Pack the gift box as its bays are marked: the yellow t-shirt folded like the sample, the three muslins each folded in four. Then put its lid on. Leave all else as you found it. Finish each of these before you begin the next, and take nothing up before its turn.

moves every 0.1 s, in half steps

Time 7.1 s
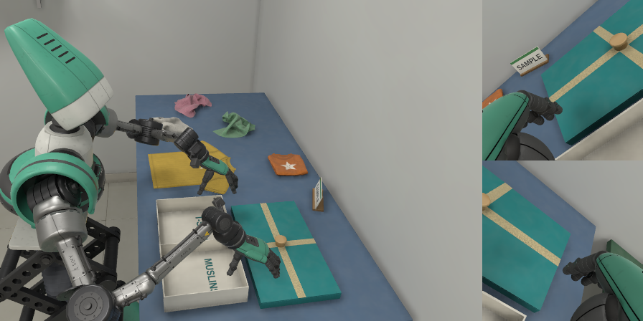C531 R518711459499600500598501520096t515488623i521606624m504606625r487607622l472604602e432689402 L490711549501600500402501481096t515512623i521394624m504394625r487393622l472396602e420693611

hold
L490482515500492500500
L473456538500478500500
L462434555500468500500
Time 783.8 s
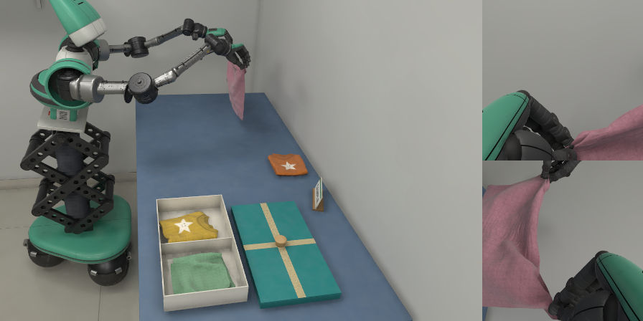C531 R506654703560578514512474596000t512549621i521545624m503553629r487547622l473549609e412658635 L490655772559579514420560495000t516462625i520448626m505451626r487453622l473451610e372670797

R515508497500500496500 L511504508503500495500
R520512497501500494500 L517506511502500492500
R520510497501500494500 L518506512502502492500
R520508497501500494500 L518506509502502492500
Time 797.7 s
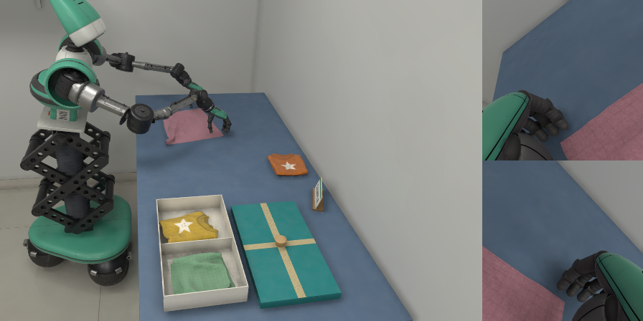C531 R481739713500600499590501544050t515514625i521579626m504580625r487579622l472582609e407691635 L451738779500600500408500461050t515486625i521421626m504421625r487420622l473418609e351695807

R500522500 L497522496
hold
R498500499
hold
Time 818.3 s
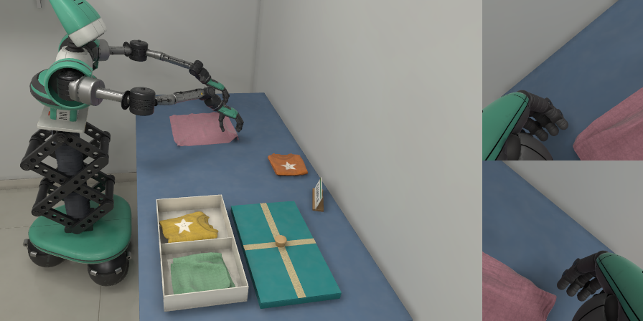C531 R497729699508600502597492523052t515514624i521580625m504580625r488581621l472582609e412670630 L480729772508600501403508478051t515486624i521420625m504420625r487420622l472418609e372674796

R451448485498500504500 L448448491499500506500i500499500
R438450481497500505500e486468445 L434450488499500506500
R432446482499500506500e483466446 L432446487500500504500
R432448482499500506500e484470453 L434450488499500506500
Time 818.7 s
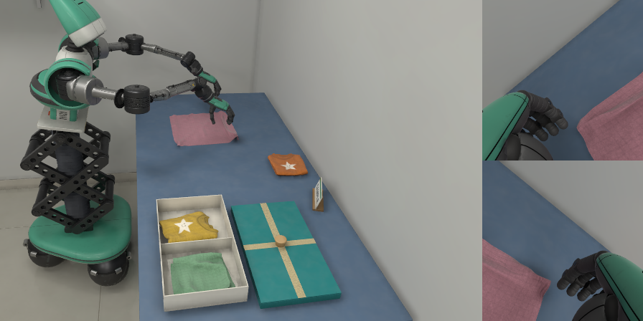C531 R484717696505600501597495522052t515513624i521580625m504580625r488581621l472582609e409664620 L466717770504600501403504478052t515486624i521420625m504420625r487420622l472417609e366669804

R434450483499500506500e481474454 L434450488
R435450481499500506500 L434450488499500506500
R433450480498500508500 L432450487498500508500
R426458481498500508500 L427458484497500510500
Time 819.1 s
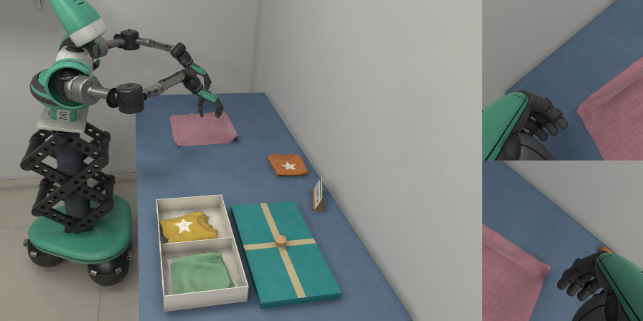C531 R470707692501600500598499522052t515513624i521580625m504580625r488581621l472582609e405659611 L453707767500600500403500477052t515486624i521420625m504420625r487420622l472417609e359665810

R422468481497498510500 L422468481497500510500e465482524
R417476481498498512500 L417472481497500510500e466482521
R417474481498500512500 L416474480497500510500e464484521
R415476482496500512500 L416474480496500512500
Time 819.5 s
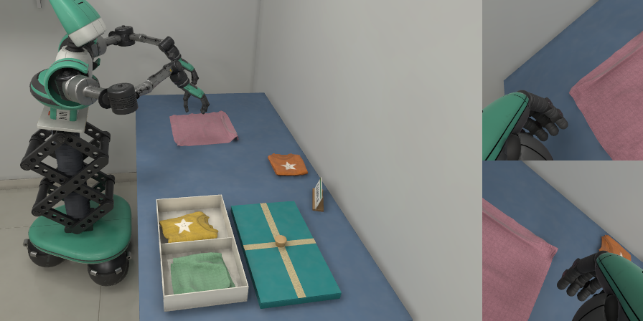C531 R456703688495600499597505522052t515513624i521580625m504580625r488581621l472582609e401656604 L438703764495600498403495477052t515486624i521420625m504420625r487420622l472417609e352662815

R415476482496500512500 L417476481498500512500
R417474481499500511500e477486474 L420472480498500512500
R422476481499500511500e477486474 L422476481499500511500
R448484488 L448484486
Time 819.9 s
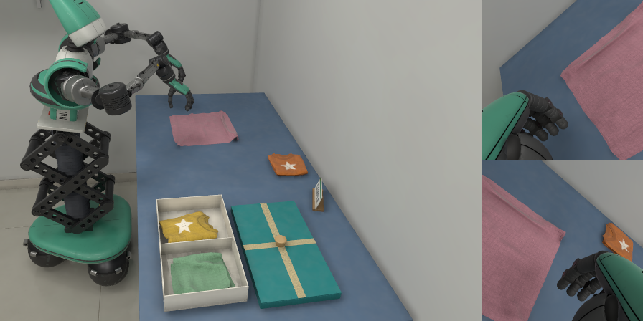C531 R439698685489599498597511522052t515513624i521580625m504580625r488581621l472582609e396654598 L421698760488599497403488477052t515486624i521420625m504420625r487420622l472417609e346660818

hold
L500498500
hold
R500500500499500502500
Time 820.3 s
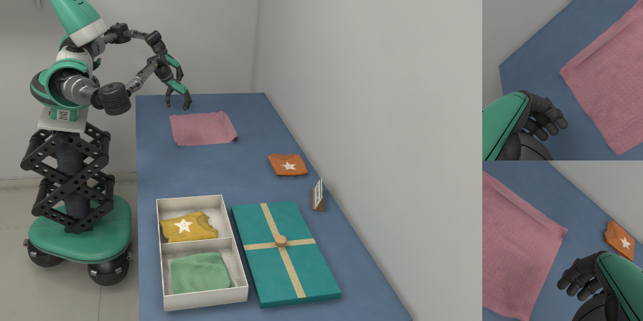C531 R436697684487599497597513522052t515513624i521580625m504580625r488581621l472582609e395654597 L419697760487599497404486477052t515486624i521420625m504420625r487420622l472417609e345660819

hold
hold
R524520506501498498500 L524522501499500497500
R550542513500498496500 L549542506500500496500
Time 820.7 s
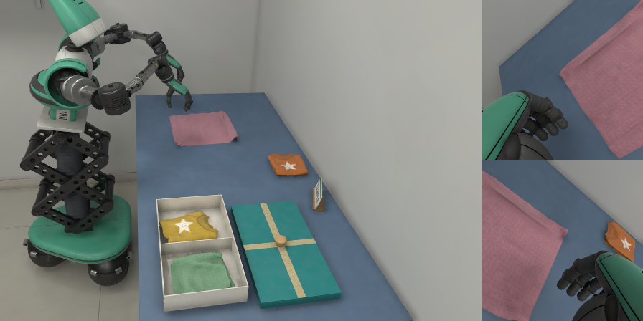C531 R437698684488599497597513523052t515513624i521580625m504580625r488581621l472582609e396654598 L420698760488599497403487477052t515486624i521420625m504420625r487420622l472417609e345660818

R564558516501498494500 L564556507501500494500
R566556517501498494500 L566554508501498494500
R562554515501498494500 L562554506502498492500e529514484
R562552515502500492500 L562552508502498492500
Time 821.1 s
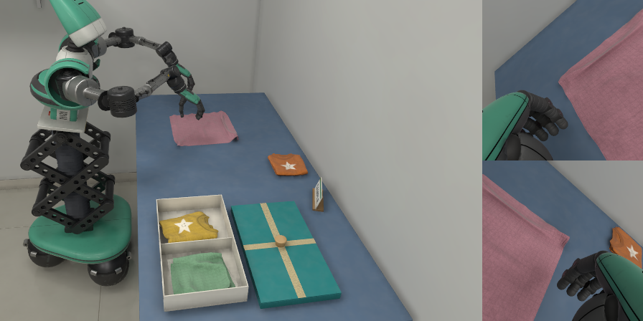C531 R451710688491600497597510524052t515513624i521580625m504580625r488581621l472582609e400659603 L433709761491600497403491476052t515486624i521420625m504420625r487420622l472417609e351664815

R562552515504500493500 L562554508502498492500
R562556515504498493500e519518528 L562556508502498492500
R564554516502498492500 L564554507502500492500
R564554516502498492500 L564554507502500492500
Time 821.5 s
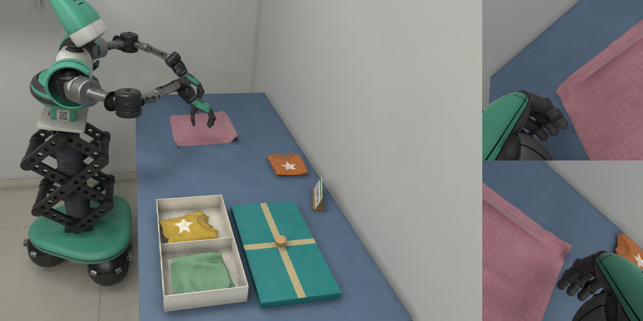C531 R465722691496600499597505525052t515513624i521580625m504580625r488581621l472582609e404663608 L448721763496600499403496476052t515486624i521420625m504420625r487420622l472417609e357669811

R564552516501498494500 L562552506502498492500e533518472
R559550513501498494500 L558550506502498492500
R538532509 L538532505
hold
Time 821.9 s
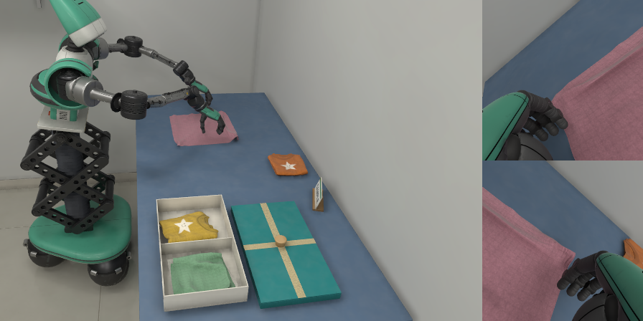C531 R475731694498600499596502526052t515513624i521580625m504580625r488581621l472582609e407667615 L458730764499600500403499475052t515486624i521420625m504420625r487420622l472417609e363672806

hold
R497496501
hold
hold
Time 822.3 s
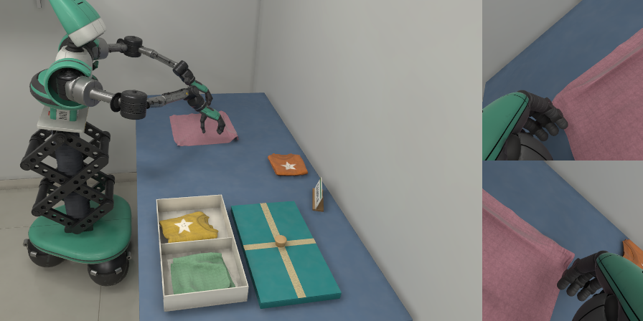C531 R475730694499600499596501526052t515513624i521580625m504580625r488581621l472582609e407667615 L458730764500600500403500475052t515486624i521420625m504420625r487420622l472417609e363673806

hold
L501500498
hold
hold
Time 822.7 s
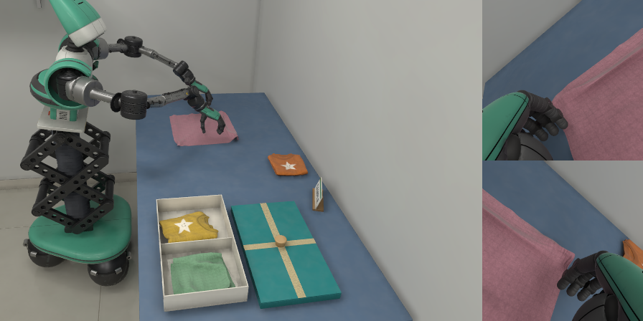C531 R475730694499600499596501526052t515513624i521580625m504580625r488581621l472582609e407667615 L458730764500600500403500475052t515486624i521420625m504420625r487420622l472417609e363673806

hold
R500520500 L499520502
R498542499501502498500 L499540502501500498500
R498556499 L497554501
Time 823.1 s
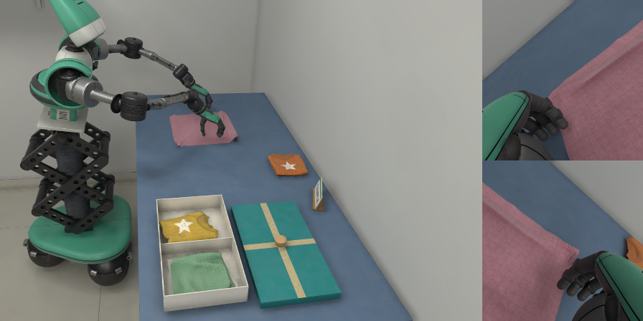C531 R475736694499600500597501526052t515513624i521580625m504580625r488581621l472582609e407669615 L458735764501600500403501475052t515486624i521420625m504420625r487420622l472417609e363674806

R498552499 L499548502
R498532499 L497530501501498498500
R498512499501500498500
L498498499
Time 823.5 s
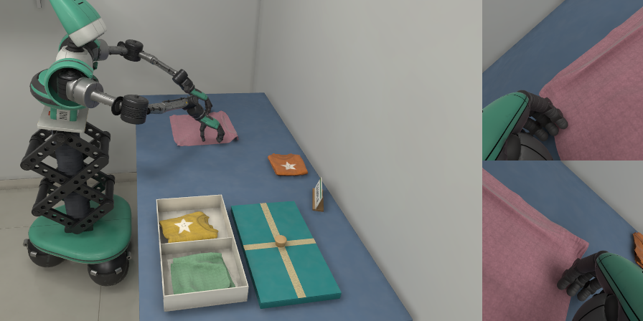C531 R474741694500600500597500526052t515513624i521580625m504580625r488581621l472582609e407672616 L457740764501600501404501474052t515486624i521420625m504420625r487420622l472417609e363677805

hold
hold
R500502500 L500502500
R500504500 L500504500
R500506500 L500506500
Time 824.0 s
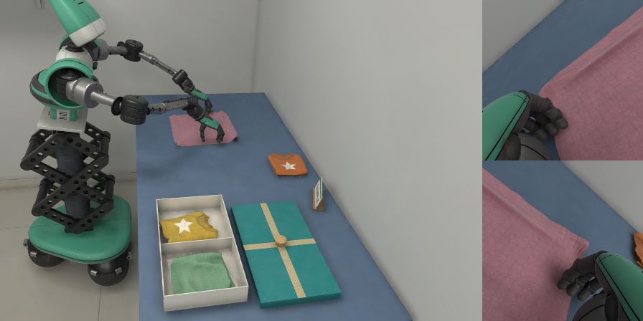C531 R474742694500600500597500526052t515513624i521580625m504580625r488581621l472582609e407672616 L458741764501600501404501474052t515486624i521420625m504420625r487420622l472417609e363678805

R500506500 L500508500
R500508500 L500508500
R500508500 L498510499
R500512500
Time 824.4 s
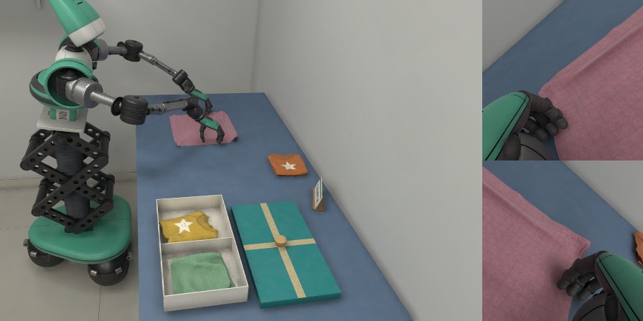C531 R474742694500600500597500526052t515513624i521580625m504580625r488581621l472582609e407673616 L458741764502600501404502474052t515487624i521420625m504420625r487420622l472417609e363678805

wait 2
Rt501500500
hold
Lt501500500
hold
R499510497t502501501
R499510497499500502500 L500510500499500502500m501501500
hold
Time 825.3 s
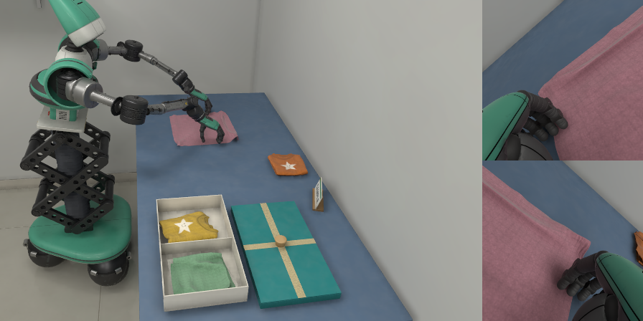C531 R474742694500600500597500526052t515514625i521580625m504580625r488581621l472582609e407673616 L458741764501600500404501474052t515486624i521420625m504419625r487420622l472417609e363678805

R500510500 Lt502501501
hold
Rm501500501
hold
Rt502500500 Lm500499500
Rm500501501 Lt502501500m499499500
Rt501500499
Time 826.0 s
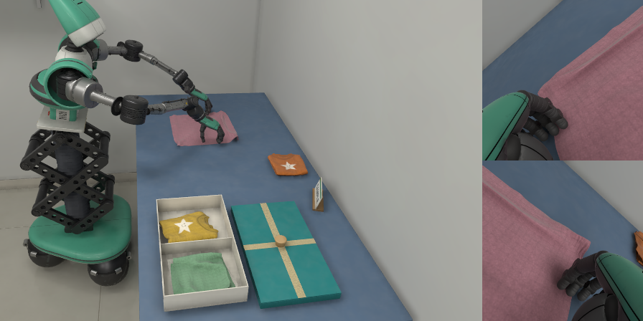C531 R474742694500600500597500526052t515513625i521580625m505580625r488581621l472582609e407673616 L458741764501600500404501474052t515486625i521420625m504420625r487420622l472417609e364678805

L500510500
L500510500499500502500
hold
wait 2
Lm500499501
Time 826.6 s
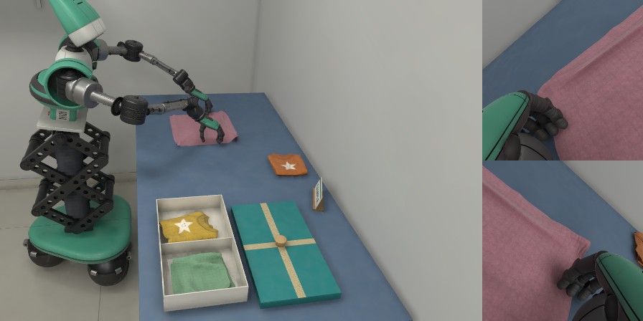C531 R474742694500600500597500526052t516513624i521580625m504580625r488581621l472582609e407673616 L458741764500600500403500474052t515487625i521420625m504420625r487420622l472417609e364678805

Rm500502500
Rt500500501 Lt501500500
hold
Rt500503501i500497500m500498501r500497500l501497500 Lt500498500i500503501m500502501r500503500l500502500
Rt500505500i500495500m500496500r500495500l501495500 Lt500495500i500505500m500505500r500505500l500505500
Ri500495500m500495500l500495500 Lr500505500
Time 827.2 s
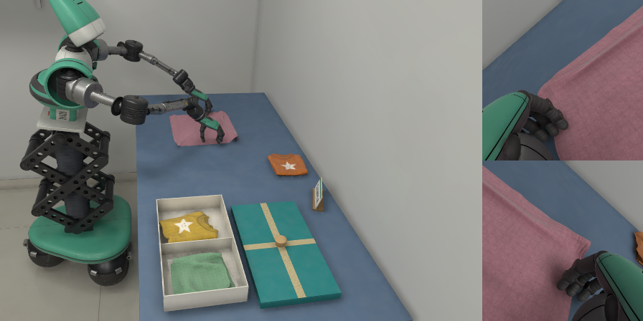C531 R474742694500600500597500526049t515514625i521578625m504579625r488578621l473580609e407673616 L458741764501600500403501474049t515486625i521422626m504421625r487422622l472419609e364678805

Ri500495500m500495500r500495500l500495500 Lt500495500i500506500m500505500r500506500l500505500
Rt500505500i500495500m500495500r500495500l500495500 Li500505500m500505500r500506500l500505500
Ri500495500m500495500r500495500l500495500 Lt500495500i500505500r500506500l500505500
Rt500505500i500495500m500495500r500495500l500495500 L500512500t500495500i500505500m500505500r500506500l500505500
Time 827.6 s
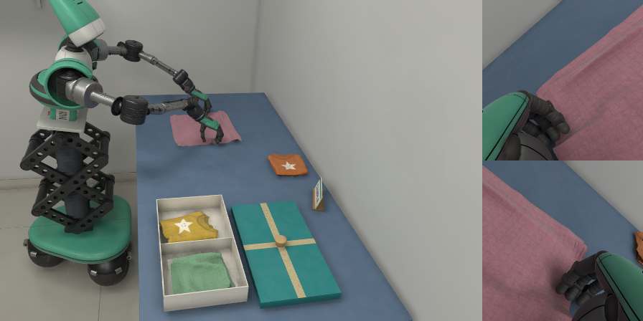C531 R474742694500600500597500526040t515517625i521572625m504573625r488572621l473573609e407673616 L458741764501600500403500474040t515483625i521428625m504428625r487429622l472425609e364678805

Rt500505500i500495500m500495500r500496500l500495500 Lt500495500i500505500m500505500r500506500l500505500
Rt500505500i500495500m500495500r500495500l500495500 Lt500495500i500505500r500506500l500505500
Rt500505500i500495500m500495500r500496500l500495500 Lt500494500i500505500m500505500r500506500l500505500
Rt500506500i500495500m500495500r500496500l500495500 L499510502t500494500i500505500m500505500r500506500l500505500
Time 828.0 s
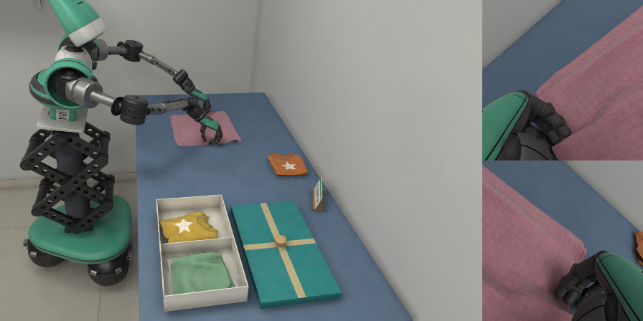C531 R474742694499600500597501526031t515521625i521567625m504567625r488567621l472567609e407673616 L458741764500600499403500474031t514479625i521433625m504433625r487437622l472432609e364678805

Rt500506500i500495500m500495500r500496500l500495500 Lt501493500i500505500r500506500l500505500
Rt500506500i500495500m500495500r500496500l500495500 Lt501493500i500505500m500505500r500506500l500506500
Rt500507500i500495500m500495500r500496500l500495500 Lt500493499i500505500m500505500r500506499l500506500
Rt500507500i500495500m500495500r500496500l500495500 Lt500493499i500505500r500506499l501506500
